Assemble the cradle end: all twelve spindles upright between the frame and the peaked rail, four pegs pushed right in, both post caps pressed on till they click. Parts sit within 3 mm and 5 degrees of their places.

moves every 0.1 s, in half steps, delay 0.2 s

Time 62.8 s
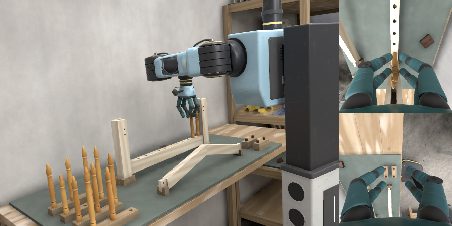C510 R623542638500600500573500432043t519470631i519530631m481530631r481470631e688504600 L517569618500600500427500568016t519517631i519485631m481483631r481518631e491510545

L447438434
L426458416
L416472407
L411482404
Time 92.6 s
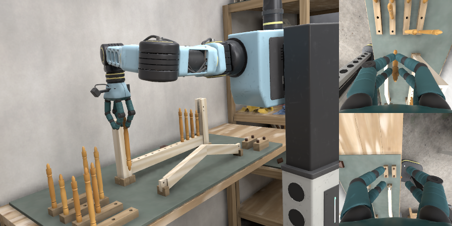C510 R623542638500600500573500432043t519470631i519530631m481530631r481470631e688504600 L460550505499600499427500568000t519506631i519493631m481486632r481514631e495502438

L559500619
L559500619
L559500619
L557500620
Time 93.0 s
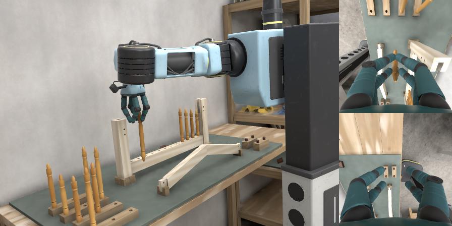C510 R623542638500600500573500432043t519470631i519530631m481530631r481470631e688504600 L469551527500600499427500568000t519506631i519493631m481486632r481514631e480503452

L555500620
L553502621
L554502623
L551502622e491502637
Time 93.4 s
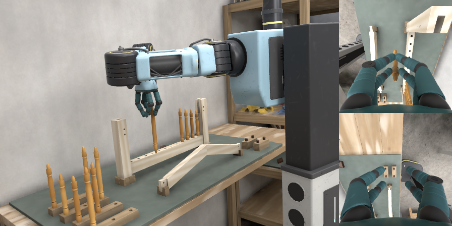C510 R623542638500600500573500432043t519470631i519530631m481530631r481470631e688504600 L479551549500600499427501568000t519506631i519493631m481486632r481514631e469506474

L551502622
L551502620
L552504617
L549508610
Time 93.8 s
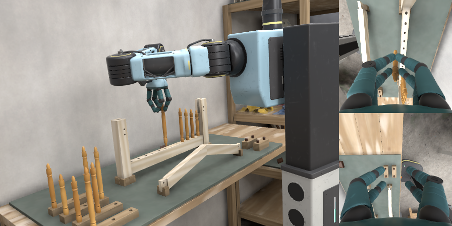C510 R623542638500600500573500432043t519470631i519530631m481530631r481470631e688504600 L488551571500600499427501568000t519506631i519493631m481486632r481514631e467507499

L539514588
L529518564
L516516535
hold
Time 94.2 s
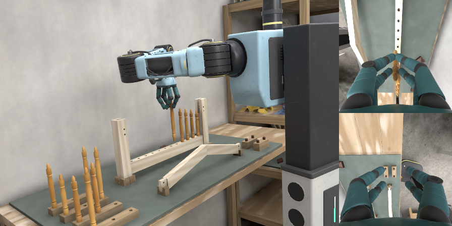C510 R623542638500600500573500432043t519470631i519530631m481530631r481470631e688504600 L497553591500600498427501568000t519506631i519493631m481486632r481514631e472507520

hold
hold
hold
hold
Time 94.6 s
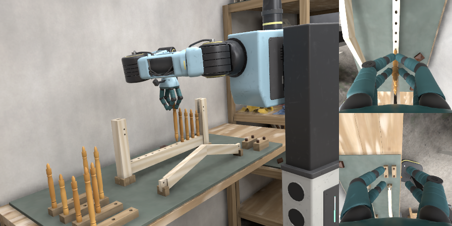C510 R623542638500600500573500432043t519470631i519530631m481530631r481470631e688504600 L499555596500600499427500568000t519506631i519493631m481486632r481514631e474508524

hold
L497504497
L497510497
L497518497
L499524496
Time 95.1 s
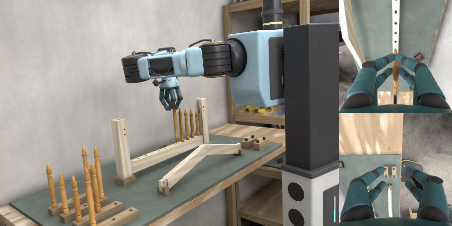C510 R623542638500600500573500432043t519470631i519530631m481530631r481470631e688504600 L498555596500600500427500568000t519506631i519493631m481486632r481514631e474508524

L499528496
L499528498
L499520498
hold
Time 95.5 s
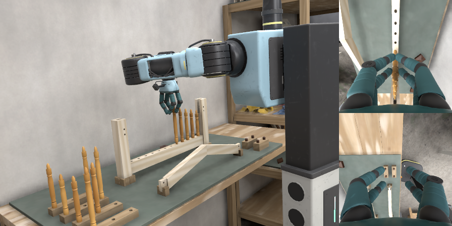C510 R623542638500600500573500432043t519470631i519530631m481530631r481470631e688504600 L498560596500600500427500568000t519506631i519493631m481486632r481514631e473510524

hold
hold
Li500503498
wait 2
L501498496
Lt500499499
Lt500498499
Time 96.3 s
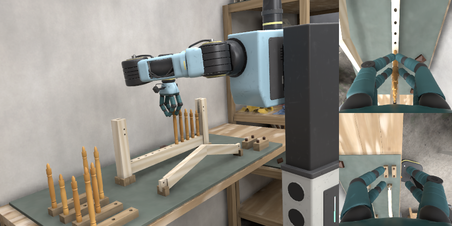C510 R623542638500600500573500432043t519470631i519530631m481530631r481470631e688504600 L498562596500600500427500568000t519506631i519493630m481486632r481514631e474511523

L499500496
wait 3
L499498498t500499499i500502499r500495498
L499496498t500505500i500496500m500501499r500499499
Lt500512501i500490501m500496500r500504500
L501490496t500513501i500487501m500494500r500506500
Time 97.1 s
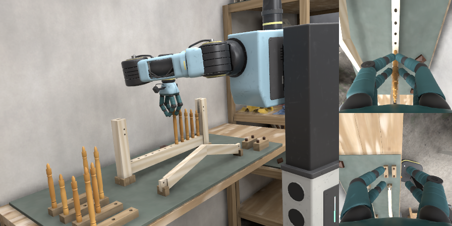C510 R623542638500600500573500432043t519470631i519530631m481530631r481470631e688504600 L498562596500600500427500568000t519506630i519493630m481486632r481514631e473511523

L500466494m500494500r500506500
L493440487r500504500
L476434462r500501500
L458442434
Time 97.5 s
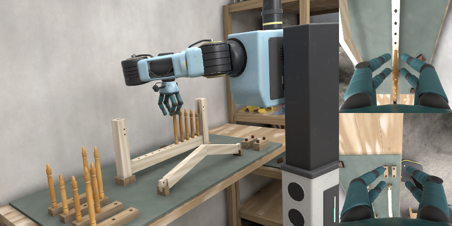C510 R623542638500600500573500432043t519470631i519530631m481530631r481470631e688504600 L498559596500600500427500568021t519519631i519482631m481481632r481519631e473510523

L443464410500500500500
L434480398
L430490393
L430492393
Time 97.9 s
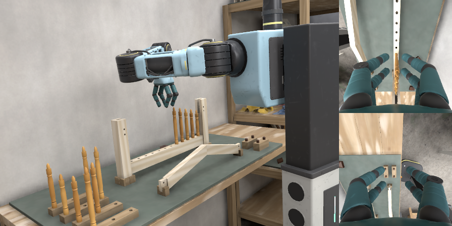C510 R624542638500600500573500432043t519470631i519530631m481530631r481470631e688504600 L492549586500600501427499568025t519520631i519479631m481479631r481521631e469506513

L432492392m500501500
L432492392
L432492392
L430494393
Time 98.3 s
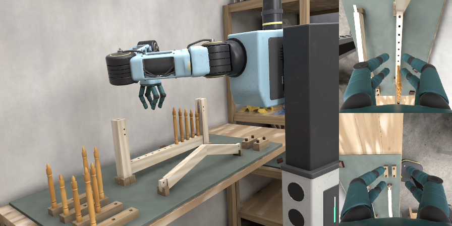C510 R623542638500600500573500432043t519470631i519530631m481530631r481470631e688504600 L479547567500600501427499568025t519520631i519479631m481479631r481520631e466506492

L430494393
L432494392
L432494392
L433496394
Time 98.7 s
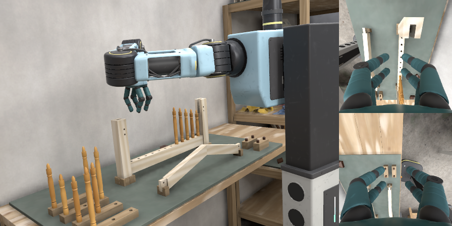C510 R623542638500600500573500432043t519470631i519530631m481530631r481470631e688504600 L467546548500600501427499568025t519520631i519479631m481480631r481520631e470505472

L433498394
L433500394e539498435
L433506394e540502444
L434514396
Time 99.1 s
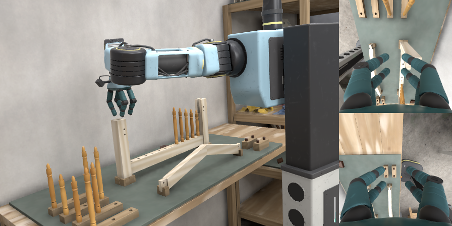C510 R623542638500600500573500432043t519470631i519530631m481530631r481470631e688504600 L454545529500600501427499568025t519520631i519479631m481480631r481520631e477503457

L434526398
L438538401
L445552416
L457566432
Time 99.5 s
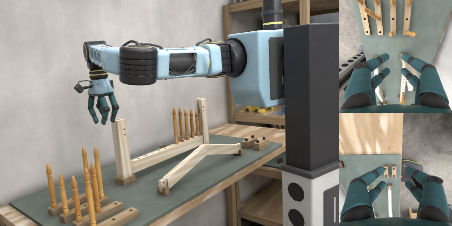C510 R623542638500600500573500432043t519470631i519530631m481530631r481470631e688504600 L442548511500600501427500568025t519520631i519479631m481480631r481520631e484503447

L474578456
L488584479e501506497
L497578492
L501564497
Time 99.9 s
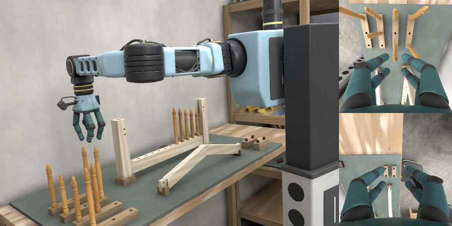C510 R623542638500600500573500432043t519470631i519530631m481530631r481470631e688504600 L434559498501600501427500568025t519520631i519479631m481480631r481520631e488503444

L502540499
hold
hold
hold
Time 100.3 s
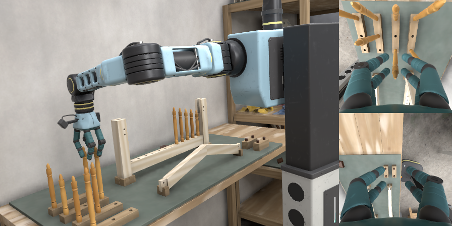C510 R623542638500600500573500432043t519470631i519530631m481530631r481470631e688504600 L433571497500600500427500568025t519520631i519479631m481480631r481520631e487504444

hold
hold
hold
L504498499
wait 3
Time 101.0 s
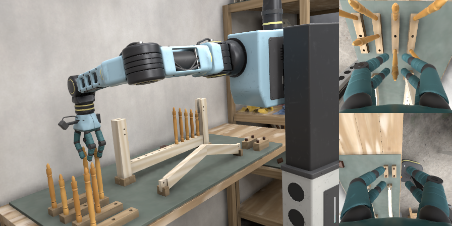C510 R623542638500600500573500432043t519470631i519530631m481530631r481470631e688504600 L433572497500600500427500568025t519520631i519479631m481480631r481520631e487504444

L503502501t500495500i500505500m500506500r500494500
hold
L503504501t500495500i500505500m500506500r500494500
Lt500494500i500506500m500506500r500494500
Lt500495500i500505500m500501500r500499500
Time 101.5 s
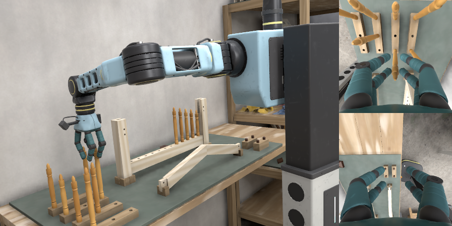C510 R623542638500600500573500432043t519470631i519530631m481530631r481470631e688504600 L433572497500600500427500568017t519516631i519483631m481484631r481516631e487503444

L501500497t500494500i500505500
Lt500494500i500506500
Lt500494500i500505500m500501499r500499499
Li500506500
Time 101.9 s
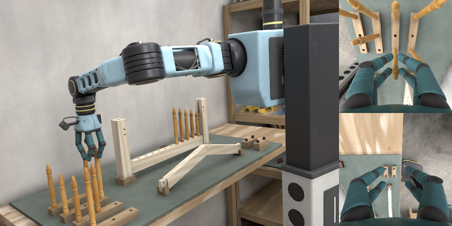C510 R623542638500600500573500432043t519470631i519530631m481530631r481470631e688504600 L433572497500600500427500568004t519509631i519489631m481485632r481515632e487503444

Lt500498499i500503499m500505499r500495499
Lt500496497i500507496m500510496r500490496
Lt500497498i500504497m500507498r500493498
Lt500498499
Lt500498499
L502494499
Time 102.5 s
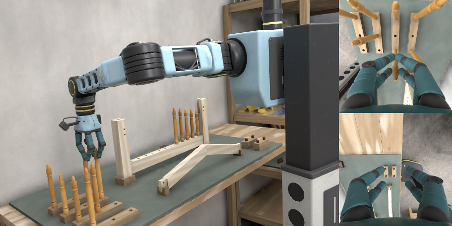C510 R623542638500600500573500432043t519470631i519530631m481530631r481470631e688504600 L433573497500600500427500568000t519505631i519492631m481486631r481514631e487504444

L502484499
L502458499
L504428499
L507400502
L516388509e500500500
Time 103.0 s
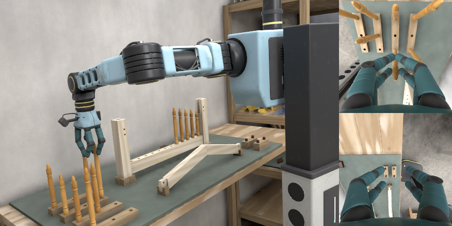C510 R623542638500600500573500432043t519470631i519530631m481530631r481470631e688504600 L433568497500600500427500568000t519505631i519492631m481486631r481514631e487503444

L543408532e497502503
L570440554e495506504
L591470572
L598486580
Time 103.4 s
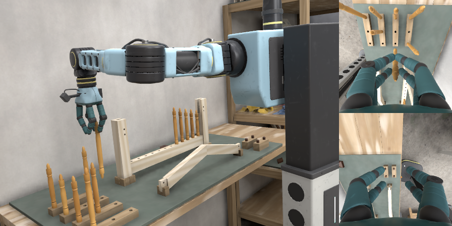C510 R623542638500600500573500432043t519470631i519530631m481530631r481470631e688504600 L438550501499600500427499568000t519505631i519492631m481486631r481514631e488503443

L599496588
L596500591
L593500595
L588500598
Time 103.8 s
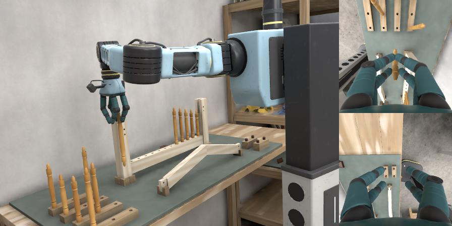C510 R623542638500600500573500432043t519470631i519530631m481530631r481470631e688504600 L455548516499600500427499568000t519505631i519492631m481486631r481514631e486503445

L585500604
L580502607
L573502612
L564502615
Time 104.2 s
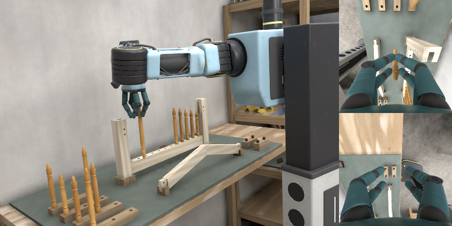C510 R623542638500600500573500432043t519470631i519530631m481530631r481470631e688504600 L470548534499600499427500568000t519505631i519492631m481486631r481514631e477504457

Re500502500 L556502618e463506630
L550502622t500499499
L546502624
L544502624i500503499
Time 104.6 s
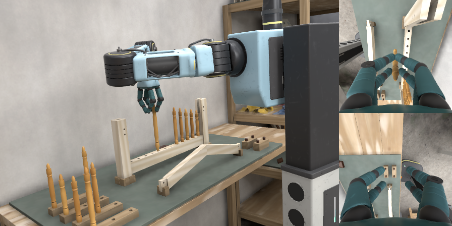C510 R623542638500600500573500432043t519470631i519530631m481530631r481470631e688504600 L481548555500600499427500568000t519505631i519492631m481486631r481514631e468506478

L543506621
L540508613
L534514590
L525518565
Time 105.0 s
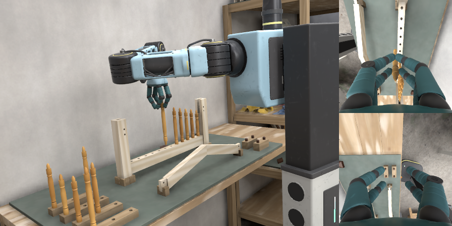C510 R623542638500600500573500432043t519470631i519530631m481530631r481470631e688504600 L488549578500600499427501568000t519506630i519493630m481486631r481514631e467506503

L515516535t500497500i500504499
hold
hold
L501500497t500498499i500504498
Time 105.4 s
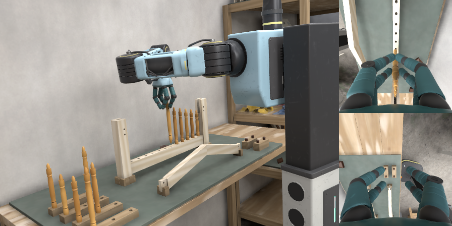C510 R624542638500600500573500432043t519470631i519530631m481530631r481470631e688504600 L492552589500600499427500568000t519506631i519493631m481486631r481514631e470507516

hold
hold
L500506500i500503499
L500512500
L500520500
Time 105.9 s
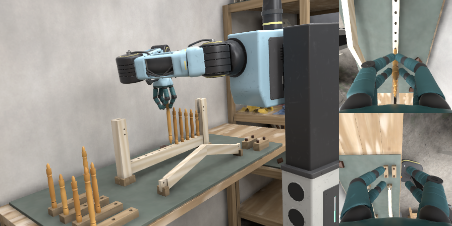C510 R623542638500600500573500432043t519470631i519530631m481530631r481470631e688504600 L492552589500600500427500568000t519506631i519493631m481486631r481514631e470507516

L499524498i500503498
L499528498
L499528496
L501520496
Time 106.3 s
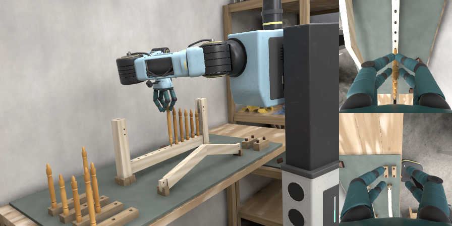C510 R623542638500600500573500432043t519470631i519530631m481530631r481470631e688504600 L492555590500600500427500568000t519506631i519492631m481486631r481514631e470509516

hold
Lt500498499i500504499
hold
hold
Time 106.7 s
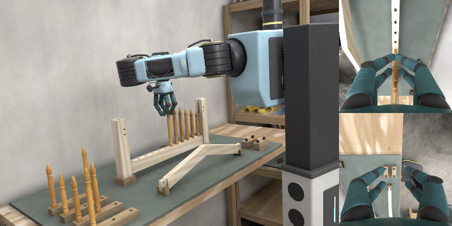C510 R623542638500600500573500432043t519470631i519530631m481530631r481470631e688504600 L492559589500600500427500568000t519505631i519492630m481486631r481514631e470510516

hold
hold
L499500496
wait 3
L499498498t500500499i500502499m500505498r500495498
L499496498t500506500i500496500m500500499r500499499
Lt500513500i500489500m500495499r500505499
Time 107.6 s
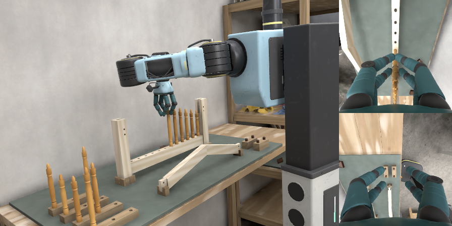C510 R623542638500600500573500432043t519470631i519530631m481530631r481470631e688504600 L492559589500600500427500568000t519506631i519492631m481486631r481514631e470510516

L499490496t500513501i500488501m500494500r500506500
L497464492m500495500r500506500
L494438483i500495500r500503500
L483434451
